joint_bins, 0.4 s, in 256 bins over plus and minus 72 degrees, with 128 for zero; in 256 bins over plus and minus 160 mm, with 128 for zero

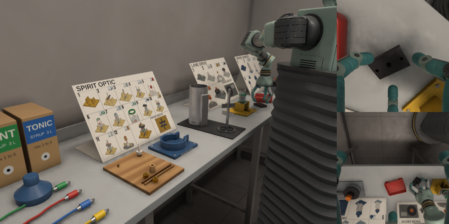R joints -18 128 21 111 -83 91 93, 394 -383 371, 0 0 -100, 0 100 0, 142, tips 0 -82 147, 71 41 147, -71 41 147. L joints 84 -14 -119 52 -99 76 -134, 526 -116 44, 0 0 -100, -100 -5 0, 67, tips 0 41 146, 36 -21 147, -36 -21 146. Torso joints 479. Base. Camera -671 910 458, 90 -31 -32, -33 -94 -1

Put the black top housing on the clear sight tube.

128 128 128 128 128 128 128 255 128 128 128 128 128 128 128 128 128 124 127 127 124 127 126 127 121 128 128 128 128 128 128 128 128 128 128 128 128 128
